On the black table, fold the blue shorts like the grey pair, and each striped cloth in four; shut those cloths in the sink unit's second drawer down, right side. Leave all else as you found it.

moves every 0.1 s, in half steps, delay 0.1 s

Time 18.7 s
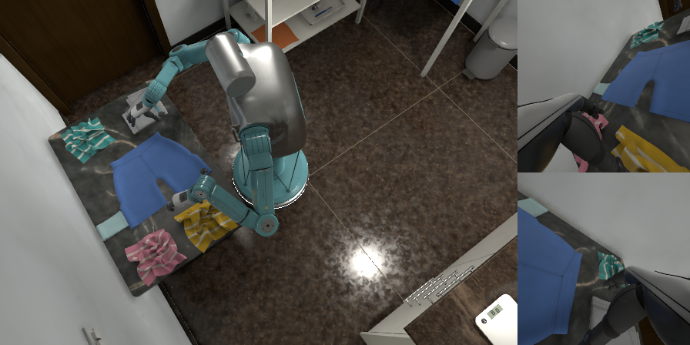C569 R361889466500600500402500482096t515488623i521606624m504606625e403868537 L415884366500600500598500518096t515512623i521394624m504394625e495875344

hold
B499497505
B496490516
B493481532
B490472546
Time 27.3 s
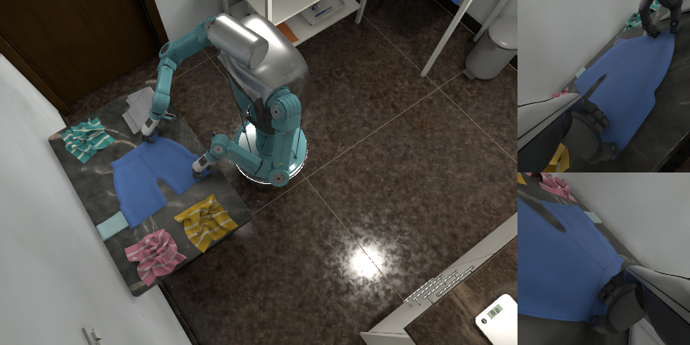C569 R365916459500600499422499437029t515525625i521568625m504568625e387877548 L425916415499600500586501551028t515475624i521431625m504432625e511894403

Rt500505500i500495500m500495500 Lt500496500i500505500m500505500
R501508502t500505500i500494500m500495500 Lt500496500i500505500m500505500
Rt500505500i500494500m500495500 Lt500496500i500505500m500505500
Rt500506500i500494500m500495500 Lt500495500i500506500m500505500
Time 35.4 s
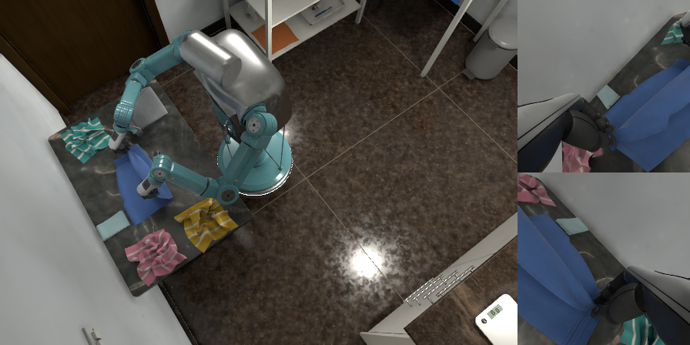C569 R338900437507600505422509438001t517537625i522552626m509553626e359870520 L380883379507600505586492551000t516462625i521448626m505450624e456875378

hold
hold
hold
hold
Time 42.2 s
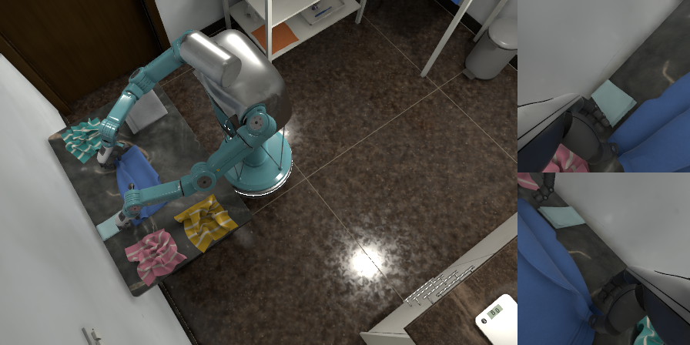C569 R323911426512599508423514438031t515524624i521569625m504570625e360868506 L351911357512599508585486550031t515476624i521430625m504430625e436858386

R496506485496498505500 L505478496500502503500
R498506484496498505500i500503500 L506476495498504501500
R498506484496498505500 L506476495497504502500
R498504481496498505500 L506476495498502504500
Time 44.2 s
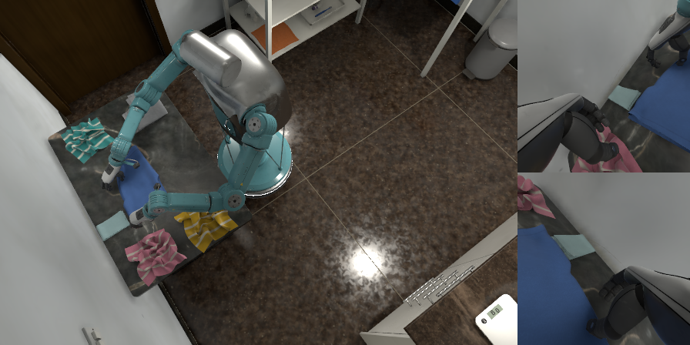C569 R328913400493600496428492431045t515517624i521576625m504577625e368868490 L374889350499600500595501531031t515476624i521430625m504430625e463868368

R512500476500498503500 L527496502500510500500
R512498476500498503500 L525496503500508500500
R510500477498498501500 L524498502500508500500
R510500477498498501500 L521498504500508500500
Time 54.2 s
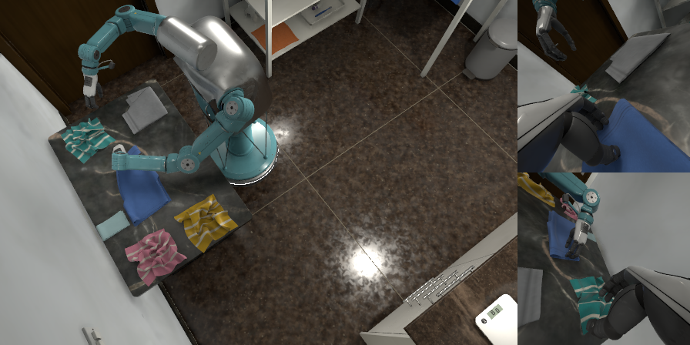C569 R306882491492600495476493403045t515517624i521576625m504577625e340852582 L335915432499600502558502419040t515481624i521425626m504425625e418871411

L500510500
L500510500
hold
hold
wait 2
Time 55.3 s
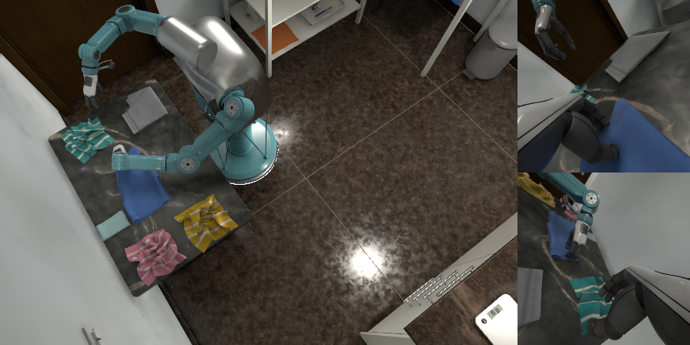C569 R306882491492600494476493403045t515517624i521576625m504577625e340852582 L335916432498600502558503419033t515478624i521430626m504430625e418871411

Li500506500m500504501
Lt500495500i500507500m500505500
Lt500494500i500507500m500505500
Li500507500m500505500
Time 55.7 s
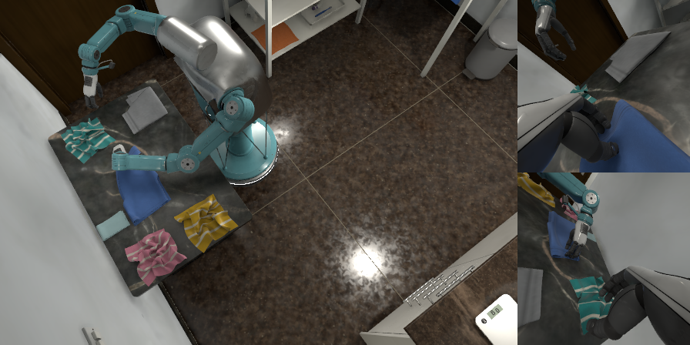C569 R306882491492600494476493403045t515517624i521576625m504577625e340852582 L335916432498600502558503419026t515476625i521436626m504435625e417871411

Lt500493499i500508499m500505500
L503510498t501492499i500509499m500505500
L503508498i500508499m500506500
Lt501499500i500508500m500505500
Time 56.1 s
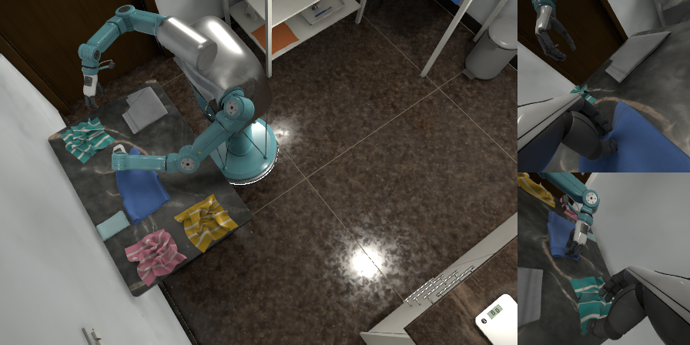C569 R306882491492600494476493403045t515517624i521576625m504577625e340852582 L335916432498600502558503419015t515471625i521443626m504440626e418871411

L502510499i500508499m500506500
Li500508498m500506499
L503510498i500507498m500506499
Li500503499m500506499
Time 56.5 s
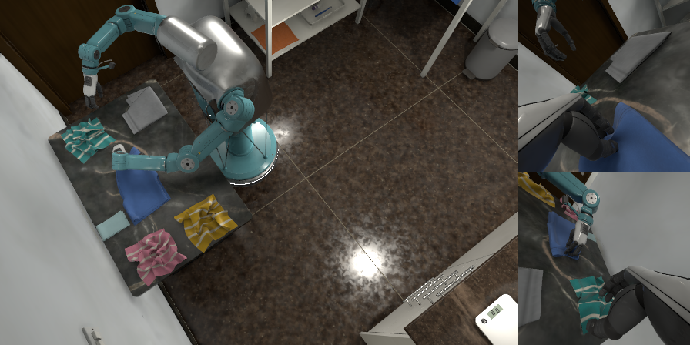C569 R306882491492600494476493403045t515517624i521576625m504577625e340852582 L335915433498600502558503419012t515473625i521449626m504445626e417871411

Lm500505500
Lt500495499m500501499
Lt501481495i498510496m500504497
Lt503468489i497519491m500509495
Lt505459482i497526486m501513493
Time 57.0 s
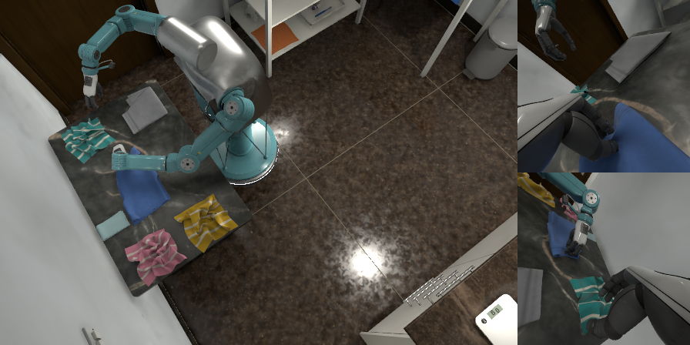C569 R306882491492600494476493403045t515517624i521576625m504577625e340852582 L335915432498600502558503419009t515472625i521450625m504447625e417871411

L502508499t504462482
Lt504462482
Lt504462482
Lt504461482i497525486m497509496
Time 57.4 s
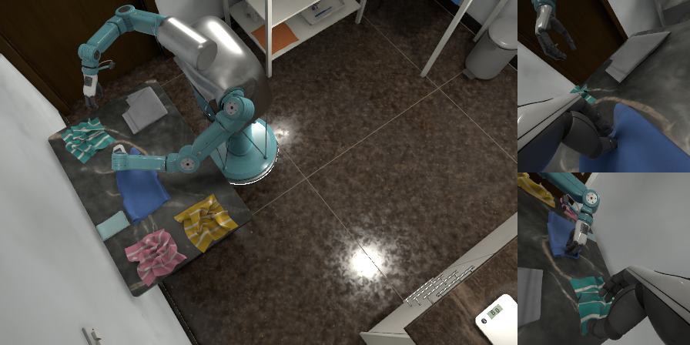C569 R306882491492600494476493403045t515517624i521576625m504577625e340852582 L335915432498600502558503419003t516469625i521452625m508451623e418871411

L502510499
Lm498510495
Lt504460482m501511495
hold
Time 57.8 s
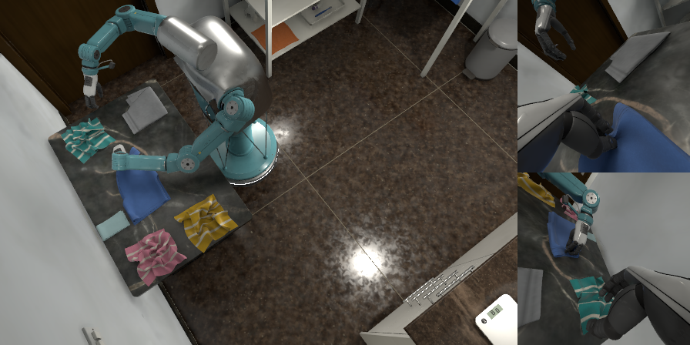C569 R306882491492600494476493403045t515517624i521576625m504577625e340852582 L335915432498600502558503419002t516469625i521451625m503452624e417871411

L503510500t504461481
L503510500
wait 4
Lt503460481
hold
L503508500
hold
hold
hold
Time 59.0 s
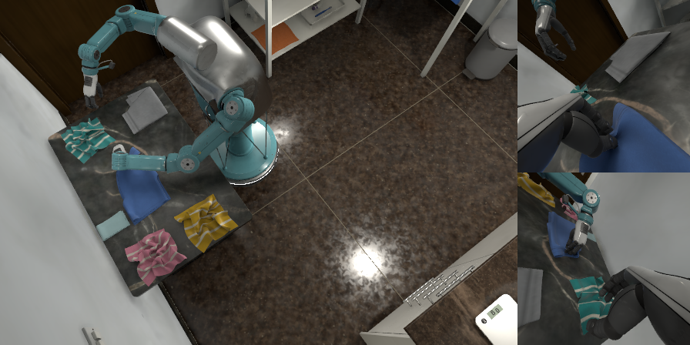C569 R306882491492600494476493403045t515517624i521576625m504577625e340852582 L335915432498600502558503419001t517468625i521451625m508452624e418871411

hold
hold
hold
hold
hold
L502510499
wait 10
L502500499500500500500
L505498496
L505494496503500500500
L505486496
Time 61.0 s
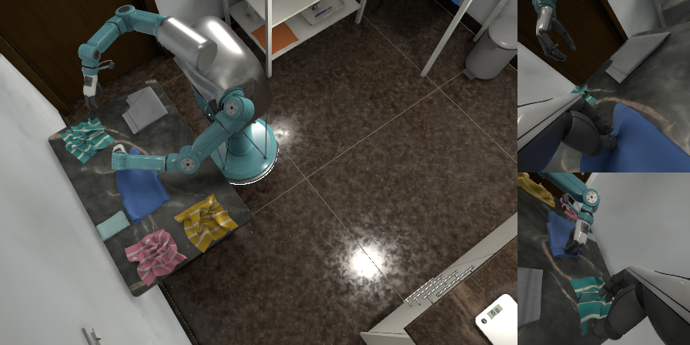C569 R306882491492600495476493403045t515517624i521576625m504577625e340852582 L335915432498600502558503419001t517468625i521451625m508453624e418871411

L502480496
L500476497501500502500
L500478497
L503480498
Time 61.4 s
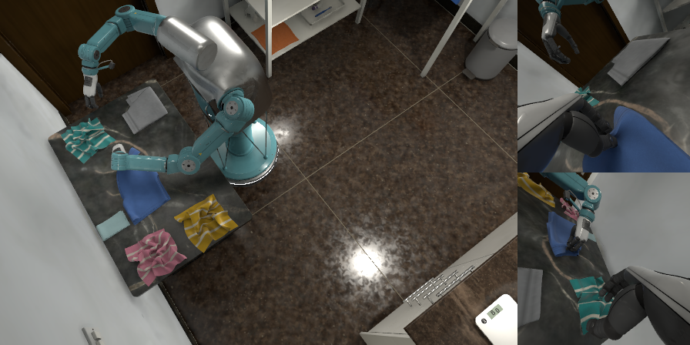C569 R306882491492600494476493403045t515517624i521576625m504577625e340852582 L336911431498600503558504419000t517467625i521451625m508453624e418871409

L503482498503500500500
L500486497
hold
L500498500
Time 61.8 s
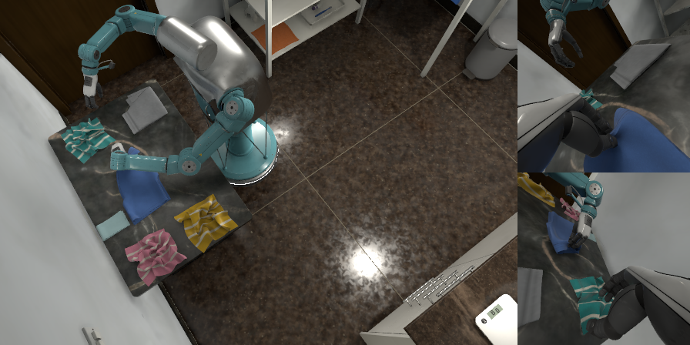C569 R306882491492600495476493403045t515517624i521576625m504577625e340852582 L336907431497600505558505419000t517467625i521451625m508453624e419870408

hold
hold
hold
L504488495501500502500
L507476489505500504500
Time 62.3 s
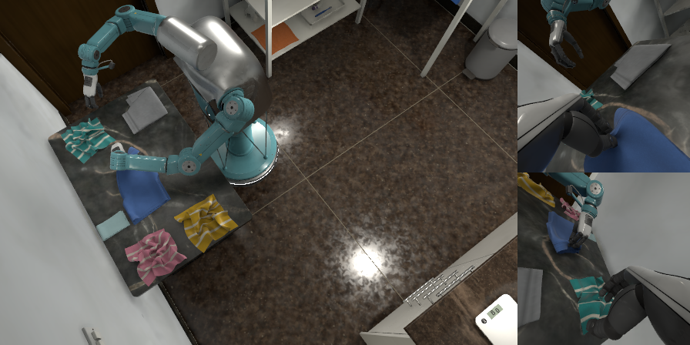C569 R306882491492600495476493403045t515517624i521576625m504577625e340852582 L336907431497600505558506419000t517467625i521451625m508453624e419870408

L509472488506500505500
L510472487506500505500
L511472484506500505500
L512472483508500507500i496527485
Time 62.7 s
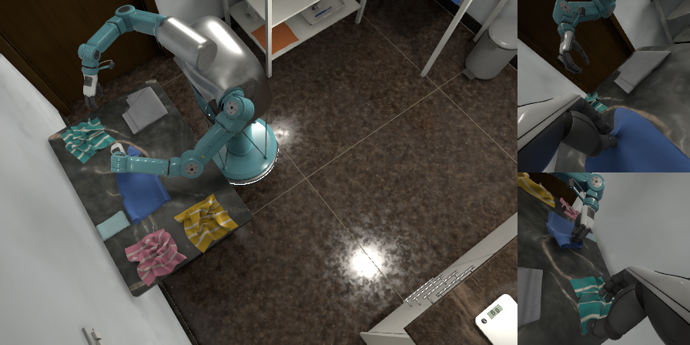C569 R306882491492600494476493403045t515517624i521576625m504577625e340852582 L338901428493599509558511419000t517467625i521451625m508453624e421870405

L515474481509500505500
L517474479509500505500
L517474476511500507500
L519474472512500509500
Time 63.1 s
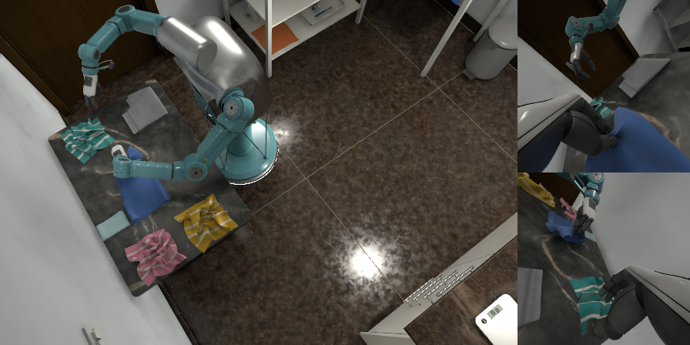C569 R306882491492600494476493403045t515517624i521576625m504577625e340852582 L341895424489598516557519420000t517467625i522451625m508453624e425871402

L523476467512500509500
L527476463513500510500
L529478459516500511500
L531480455516500511500
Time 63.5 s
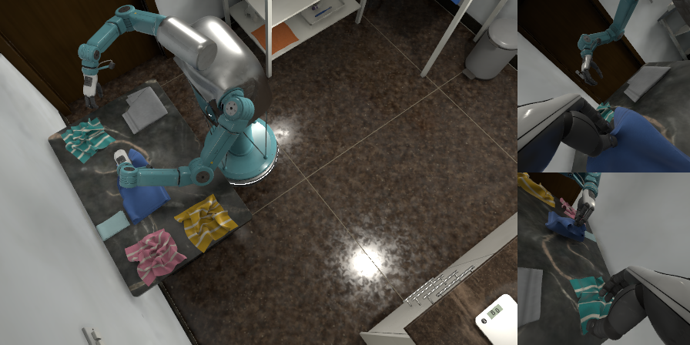C569 R306882491492600494476493403045t515517624i521576625m504577625e340852582 L346889417482595525556531423000t517467625i522450625m508453625e430873398

L533488454516500511500
L534494453514500512500
L536500452513500510500
L536502452515502509500
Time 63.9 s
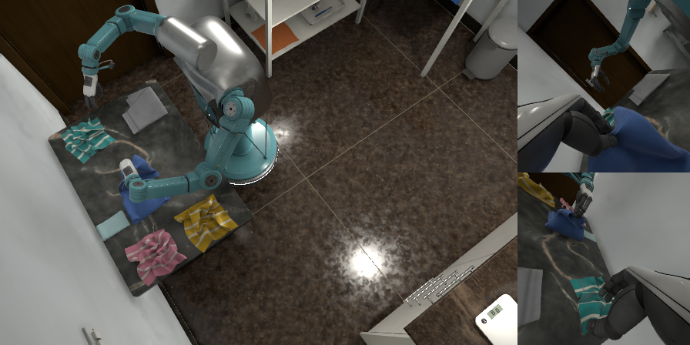C569 R306882491492600494476493403045t515517624i521576625m504577625e340852582 L353887407474590535553544427000t517466625i522450625m508453625e438875394

L536504452515502509500
L534506453512500509500
L534508456512500509500
L534512459511500507500
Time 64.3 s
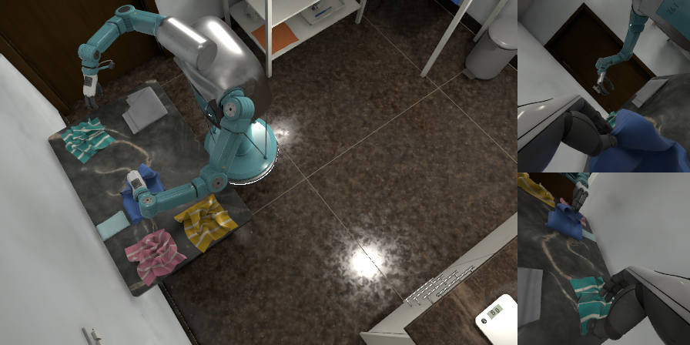C569 R306882491492600494476493403045t515517624i521576625m504577625e340852582 L360887397468584544549555432000t517466625i522450625m508453625e443876392

L530516461509500505500
L527522463506500505500
L524526466505500504500
L522528470505500504500
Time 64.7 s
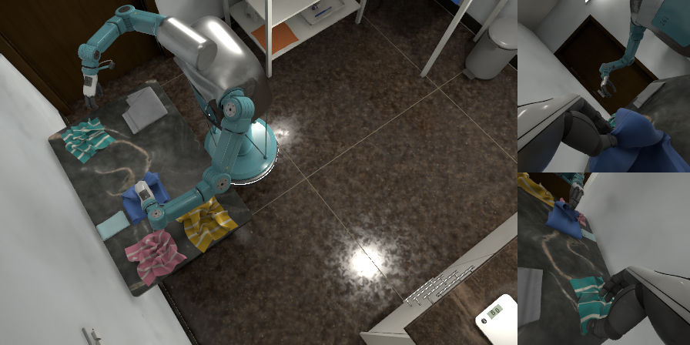C569 R306882491492600494476493403045t515517624i521576625m504577625e340852582 L367891389464579549546561436000t517466625i522450625m508452625e447876390

L520528474505500504500
L519528475
L516526478
L514524482500500500500
